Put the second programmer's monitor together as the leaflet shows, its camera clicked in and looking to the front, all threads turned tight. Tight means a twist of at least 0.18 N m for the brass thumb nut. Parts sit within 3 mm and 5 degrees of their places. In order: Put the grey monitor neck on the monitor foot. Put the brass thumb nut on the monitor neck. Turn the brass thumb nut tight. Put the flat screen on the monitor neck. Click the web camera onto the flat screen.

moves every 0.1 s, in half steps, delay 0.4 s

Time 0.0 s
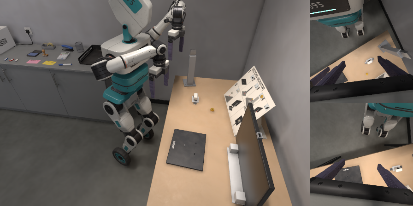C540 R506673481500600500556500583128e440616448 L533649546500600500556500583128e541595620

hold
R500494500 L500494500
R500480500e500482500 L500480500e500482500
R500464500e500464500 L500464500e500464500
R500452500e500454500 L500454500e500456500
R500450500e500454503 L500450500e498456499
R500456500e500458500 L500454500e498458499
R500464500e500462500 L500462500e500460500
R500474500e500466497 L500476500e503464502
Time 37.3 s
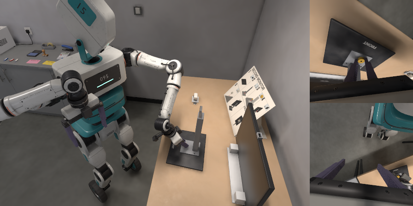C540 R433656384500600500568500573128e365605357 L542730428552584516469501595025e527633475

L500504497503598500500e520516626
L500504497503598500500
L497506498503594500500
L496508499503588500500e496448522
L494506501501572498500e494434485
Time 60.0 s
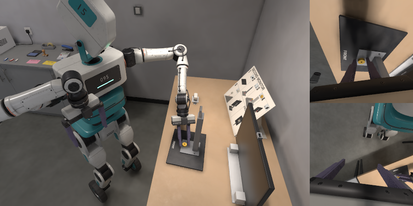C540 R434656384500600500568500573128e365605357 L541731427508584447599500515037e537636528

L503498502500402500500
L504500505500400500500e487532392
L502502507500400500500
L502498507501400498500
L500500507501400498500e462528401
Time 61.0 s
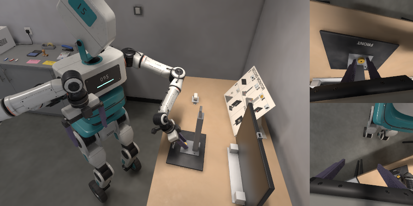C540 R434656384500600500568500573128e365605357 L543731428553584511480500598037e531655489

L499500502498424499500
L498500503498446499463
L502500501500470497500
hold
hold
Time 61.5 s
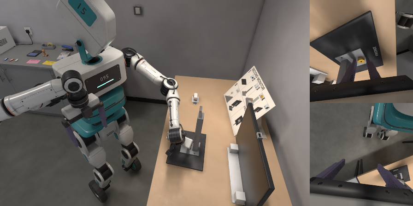C540 R434656384500600500568500573128e365605357 L542731429523584550410499544037e518659469

L500500500499500502500
hold
hold
L500500500500510500500
L502500501500526500500
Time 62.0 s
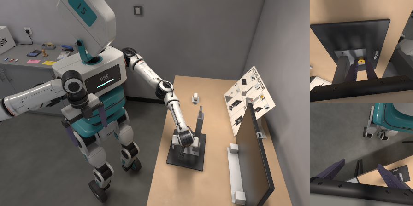C540 R434656384500600500568500573128e365605357 L541731429510584554402500518025e513658463

L503500500500550500500
L506500499500572500500e544498551
L506500499500586500500
L505500496500594500500
L505500496502596501500e547480571
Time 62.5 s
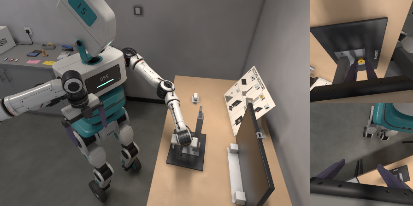C540 R434656384500600500568500573128e365605357 L542731429515584552404500527025e515659466

L504500495502596501500
L504500495502596501500
L504500495502598501500e538468589
L501500496503598500500
L501500496503596500500
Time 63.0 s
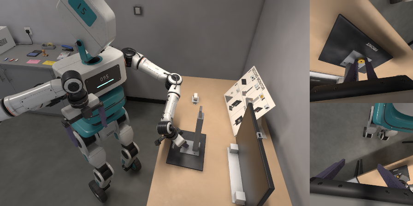C540 R434656384500600500568500573128e365605357 L542731429548584525454501589025e527657483

L500500497502596501500e515462605
L498502496502598501500
L497502498501590498500e502458577
L498502499501576498500
L497502500503566500500e500458523
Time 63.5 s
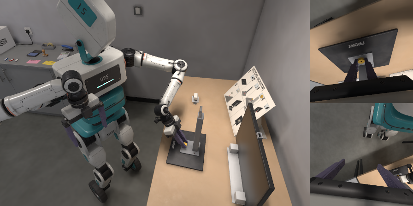C540 R434656384500600500568500573128e365605357 L542731427549584476544500590025e537649509

L497502500502560501500
L497502500500550500500
L499502502501542498500
L499502502501540498500
Re499500502 L500502500501540498500e500524507
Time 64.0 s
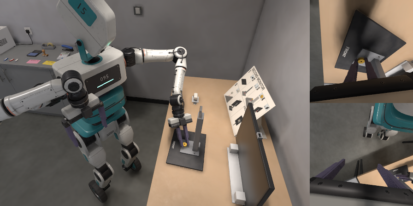C540 R434656384500600500568500573128e365604357 L541731426516584448595500530025e537638527

L499502502501538498500
L500502503500538497500
L499500502498530499500
hold
L502500501501502498500
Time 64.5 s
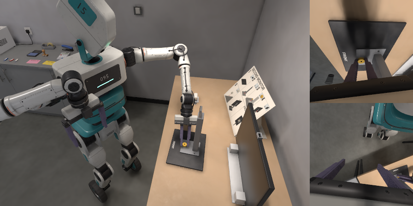C540 R434656384500600500568500573128e365604357 L541731426492584446599501487025e537636527

hold
hold
L502500501501500498511
hold
hold
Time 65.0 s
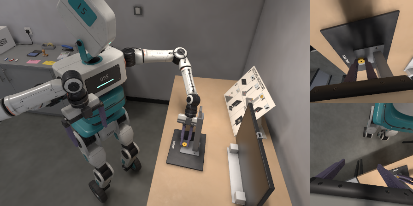C540 R434656384500600500568500573128e365604357 L541731426482584448594500467025e537640527

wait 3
L501500498500492500500
L501500498500476500500
L503500500500462500500
L503500500500458500500
L503500500502458501500
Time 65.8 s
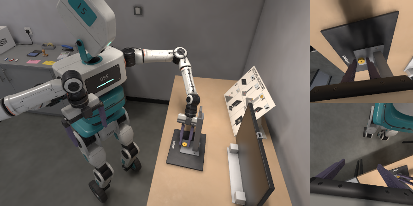C540 R434656384500600500568500573128e365604357 L541731427482584448594500467036e537640527

L503500500502456501500
L502500501500454500500
L502502501500448500500
L504500501500440500500
L506498499498436499500
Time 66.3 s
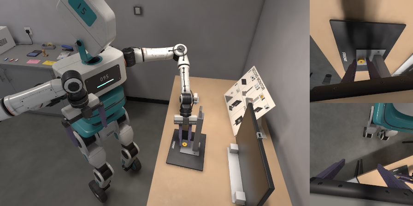C540 R434656384500600500568500573128e365604357 L541731427499584446600500498036e537635527

L506498499498424499500
L506500502500410500500
L505500504500402500500e494538400
L504500505500400500500
L502500504500400500500e477534389
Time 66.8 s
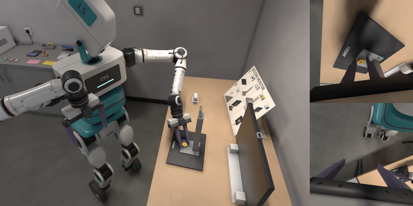C540 R434656384500600500568500573128e365604357 L542731427526584452588500547036e538641525

L501502506501400498500
L500500507501400498500e462528401
L497500508500400500500
L498498506498402499500
L496500505501402498500e452518428
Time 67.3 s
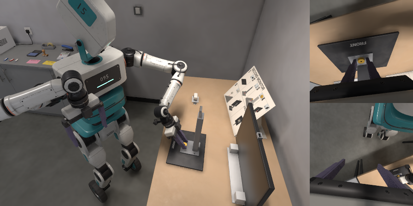C540 R434656384500600500568500573128e365604357 L543731428553584490518500598036e535651500

L498500503501406498500
L498500503498410499500
L499500504498424499500
L499500502500446500463
L500500500500470497500
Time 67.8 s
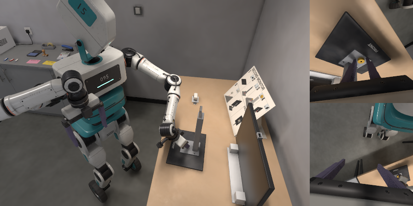C540 R434656384500600500568500573128e365604357 L542731429539584538430499572036e523658476

L503500500500490497500
hold
L503500500500500500500
hold
L500500500
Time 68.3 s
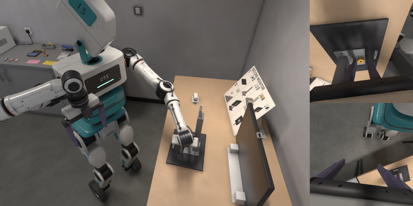C540 R434656384500600500568500573128e365604357 L541731430509584554402499518036e513659464

hold
hold
L500500500500510500500
L501500498500526500500
L504500498500550500500e534498538
L504500498500572500500
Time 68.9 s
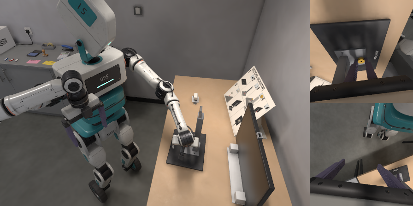C540 R434656384500600500568500573128e365604357 L541731430510584554402500518025e513658463

L505500496500586500500
L505500496500594500500e549486568
L504500495500596500500
L504500495502596501500
L504500495502598501500e542472583
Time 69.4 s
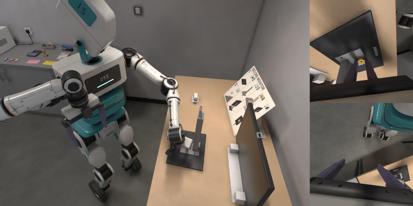C540 R434656384500600500568500573128e365604357 L542731429532584544419500559025e520659471

L501500496502598501500
L501500496502596501500
L500500497502596501500e524464604
L498502496502596501500
L497502498503596500500
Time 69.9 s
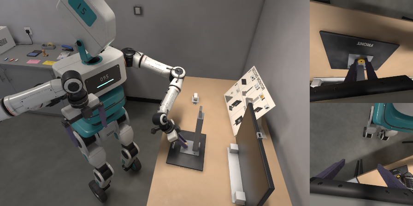C540 R433656384500600500568500573128e365605357 L543731428555583500500501600025e532654492

L497502498503590500500e502460577
L497502500503578500500e500452543
L496502502503566500500
L496502502503558500500
Re499500502 L496502502502548501500e501460488
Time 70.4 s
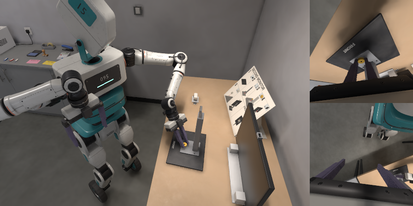C540 R434656384500600500568500573128e365604357 L542731427533584456580500560025e538645520

Re501508498 L499502502503542500500
L500502503501538498500e500498493
L500502503501538498500e502530511
L500502503501538498500
L500502503500538500500
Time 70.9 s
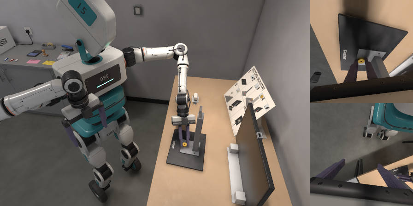C540 R434656384500600500568500573128e365604357 L541731426503584445600500507025e538633526

L499500502500530500500
L500500503500516500500
hold
hold
L502500501501498498511
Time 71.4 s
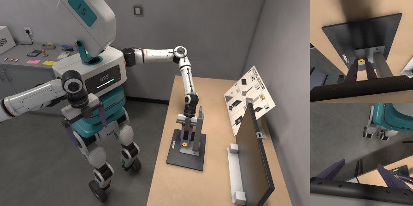C540 R434656384500600500568500573128e365605357 L541731426484584447596500471025e537639527

hold
hold
hold
hold
L503500500500500500500
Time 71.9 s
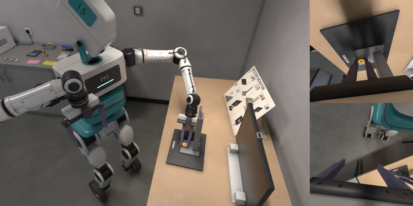C540 R434656384500600500568500573128e365605357 L541731426482584448594500467025e537640526

L501500498500498500500
L503500500500486500500
L503502500501470498500
L503500500501460498500
L501500498500458500500
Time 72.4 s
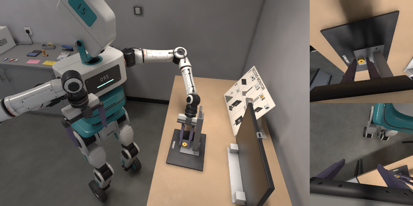C540 R434656384500600500568500573128e365605357 L541731427482584448594500467036e537640526

L503500500499458502500
L502500501500458503500e500500503
L502500501502456501500
L502502501501448498500
L503500500498440499500
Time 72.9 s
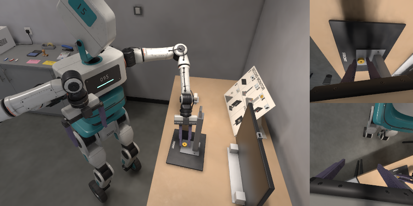C540 R434656384500600500568500573128e365605357 L541731427499584446600499497036e538634526

L506498499498434499500
L507498500500420500500e503530447
L506500502500408500500
L503500502498402499500
L504500505500400500500e484534389
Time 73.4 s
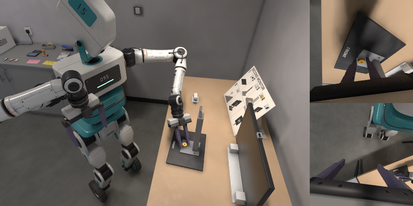C540 R434656384500600500568500573128e365605357 L541731427524584451590500544036e537639526

L502500507500400500500
L501500506501400498500e468530397
L500500507501400498500
L498498506500400500500
L498500506500402500500e455520423
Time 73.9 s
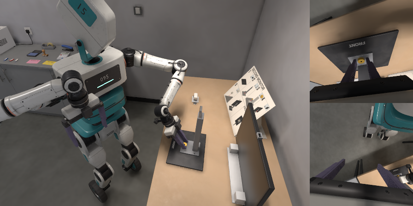C540 R434656384500600500568500573128e365605357 L543731427553584487523500597036e536649504

L496500505500404500500
L498500503500406497500
L498502503500410497500
L498500503500428500500
L499500502500452500463
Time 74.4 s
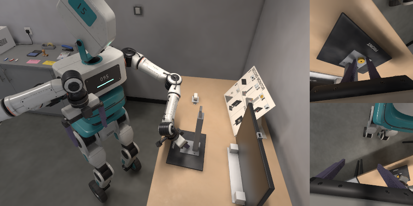C540 R434656384500600500568500573128e365605357 L542731429541584536435499576036e526657479

L502500501500474497500
L503500500
hold
hold
L502500501500514500500
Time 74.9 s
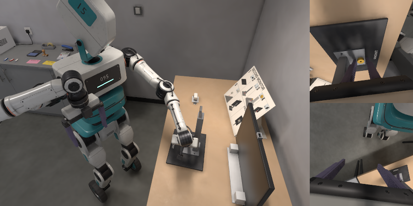C540 R434656384500600500568500573128e365605357 L541731430509584554402499519034e513658464

L503500500500532500500
L503500500500554500500e539498545
L504500498500574500500
L504500498500586500500
L505500496499592502500e549484565
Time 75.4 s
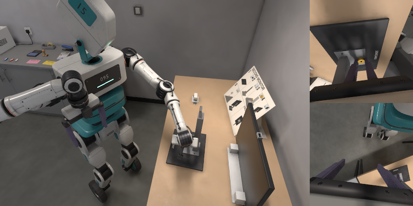C540 R434656384500600500568500573128e365605357 L541731429513584553403500524025e513658464

L505500496499596502500
L504500495502596501500
L504500495502596501500e541472582
L501500496502598501500
L501500496502596501500e530468596
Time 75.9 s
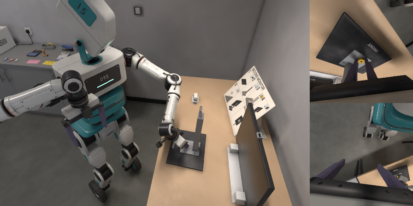C540 R433656384500600500568500573128e365605357 L542731429547584528448500585025e525657479

L501500496502596501500
L500500497502598501500e514464604
L498500496503598500500
L497500498501588498500e501460571
L497502500500574500500e500454540
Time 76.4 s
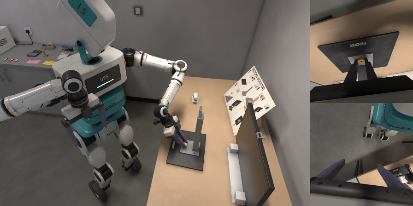C540 R434656384500600500568500573128e365605357 L542731427550584479537500593025e536649503

L497502500503566500500
L496502502503558500500
L497502500500546500500
L499502502501538498500
L499500502501538498500e500504500
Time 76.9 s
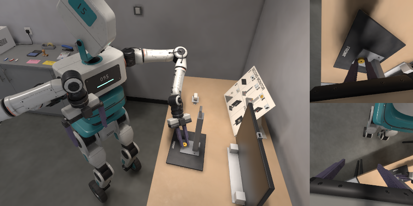C540 R434656384500600500568500573128e365605357 L542731426519584449594500534025e538639525

L499500502501538498500e501532516
L499500502501538498500e497546513
L500500503501538498500
L500500503500530500500
L500500503500516500500
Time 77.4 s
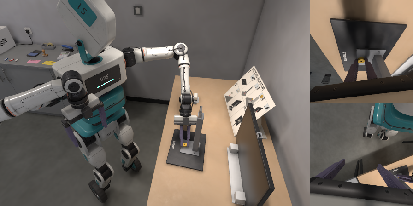C540 R434656384500600500568500573128e365605357 L541731426495584446600500492025e538632525

L502500501
hold
hold
L502500501501500498512
hold
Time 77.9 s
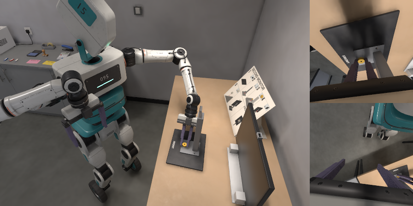C540 R434656384500600500568500573128e365605357 L541731426482584448594500467025e537641527

hold
L502500501500498500500
L501500498500492500500
L501500498500478500500
L504500498500466500500
L503500500500458500500
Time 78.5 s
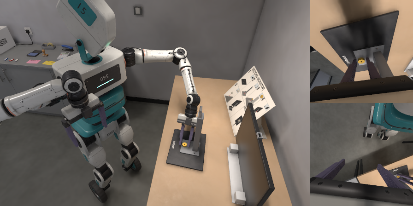C540 R434656384500600500568500573128e365605357 L541731427482584449594500467037e537641527

L503500500500456500500
L500500500500456500500e503492500
L502500501502454501500
L504500501502448501500
L506500499500442500500
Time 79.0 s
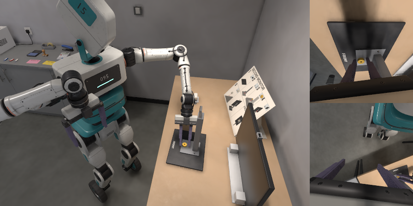C540 R434656384500600500568500573128e365605357 L541731427497584446600500493037e537637528

L506500499498438499500
L506498499498426499500
L506500502500410500500e500536424
L503500502500402500500
L503500502498400499500e489532393
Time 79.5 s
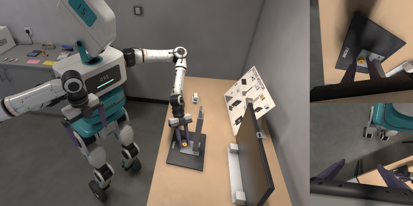C540 R434656384500600500568500573128e365605357 L542731427522584451592500540037e537639527

L502502507500400500500
L502498507501402498500
L500500507501402498500e462532401
L498500506500402500500
L496500505500402500500
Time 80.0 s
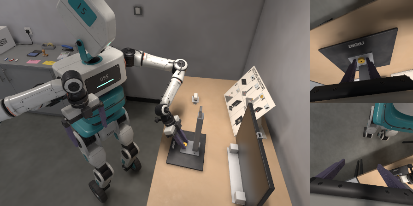C540 R434656384500600500568500573128e365605357 L543731427552584483529501596037e536649507

L496500505500402500500e454514422
L496500505501404498500
L498498503500410497500
L498500503498424499500
L500500503498444499500
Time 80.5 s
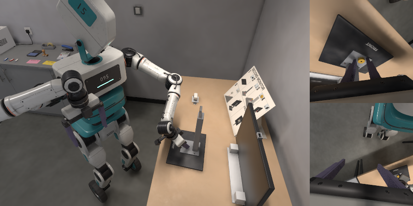C540 R434656384500600500568500573128e365605357 L542731429543584533440499580037e526658481

L502500501500468500463
L503500500500488500500
hold
hold
L500500500
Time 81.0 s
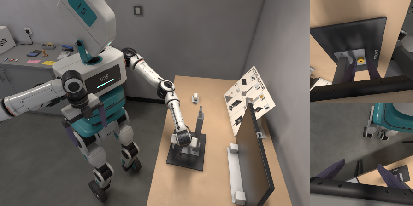C540 R434656384500600500568500573128e365605357 L541731430511584553402499522037e514659465

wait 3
L500500500498516499500
L503500500498536499500
L504500498500560500500e536500542
L504500498500578500500
L505500496500590500500
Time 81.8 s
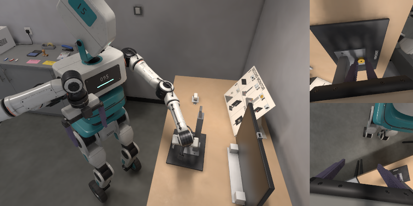C540 R434656384500600500568500573128e365605357 L541731429510584554402499520025e513659464

L505500496502594501500e547484566
L505500496502596501500
L504500495502598501500
L504500495502598501500e540466586
L501502496500596500500
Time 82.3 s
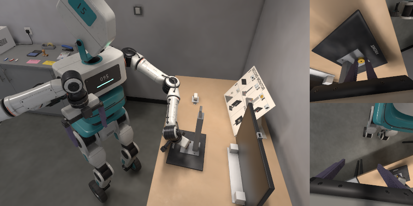C540 R434656384500600500568500573128e365605357 L542731429540584537431500572025e523659477

L501502496501596498500
L500502497503598500500e520466603
L498502496502598501500
L497502498503596500500e504460591
L496502499503586500500e499458560
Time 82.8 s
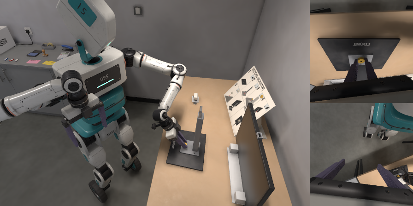C540 R434656384500600500568500573128e365605357 L543731428554584490518501598025e535651500

L497502500503572500500e500454533
L497502500501564498500
L499502502501554498500
L500502500501544498500e500490503
L500502500501530498500
